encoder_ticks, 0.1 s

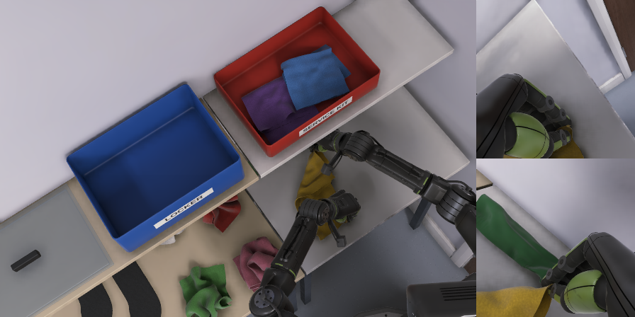R joints 44 18 -38 67 29 -52 18, 661 -145 77, 13 10 -99, 97 18 15, 0, tips 12 47 123, 23 51 126, 3 52 126, -13 47 122, -28 49 109. L joints 59 7 -85 66 85 -49 -42, 451 -103 16, 0 1 -100, 3 100 1, 0, tips 17 -38 125, 26 -52 126, 3 -50 126, -13 -47 122, -28 -49 109. Torso joints 468. Base. Camera 51 321 1932, 36 -13 -92, -55 -83 -10
2546,2257,1621,2814,2375,1461,2250,0,12,47,123,23,51,126,3,52,126,-13,47,122,-28,49,109,2716,2130,1078,2801,3014,1495,1568,0,17,-38,125,26,-52,126,3,-50,126,-13,-47,122,-28,-49,109,468,0,0,2048

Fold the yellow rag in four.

2547,2257,1621,2814,2375,1461,2250,0,18,72,109,20,35,118,5,44,121,-13,47,122,-28,50,109,2713,2130,1077,2799,3014,1495,1565,0,19,-70,110,19,-35,119,5,-40,121,-13,-47,121,-28,-49,109,468,0,0,2048
